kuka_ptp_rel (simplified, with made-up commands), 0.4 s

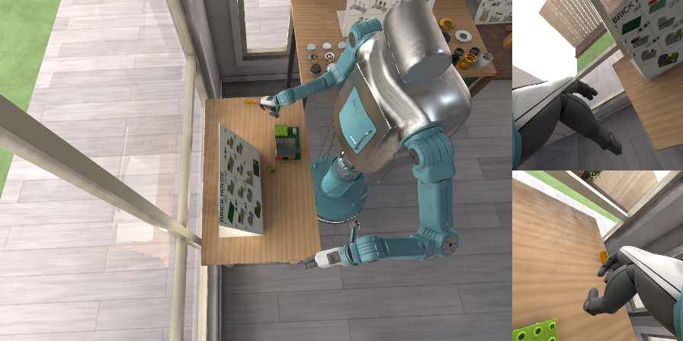R joints -6 16 -8 105 -19 -78 69, 374 -343 60, 1 2 -100, 58 -81 -1, 17, tips 17 23 106, 17 67 107, 7 44 74. L joints -7 51 22 120 51 -78 10, 400 439 282, 0 0 -100, -100 0 0, 96, tips 15 12 123, 21 -106 124, 4 -106 125. Torso joints 402. Base. Camera 621 463 1332, -8 -37 -93, -97 26 -2

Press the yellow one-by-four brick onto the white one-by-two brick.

R: PTP_REL {A1 16.06, A2 -2.96, A3 8.74, A4 -21.70, A5 -4.81, A6 -7.07, A7 14.33}
R: GRIP(14.7)
R: SET_thumb({thumb_x 0.1, thumb_y 3.1, thumb_z 0.1})
R: SET_index({index_x 0.3, index_y -1.9, index_z -0.2})
L: PTP_REL {A1 0.01, A2 0.04, A3 0.06, A4 0.06, A5 0.05, A6 -0.07, A7 0.04}
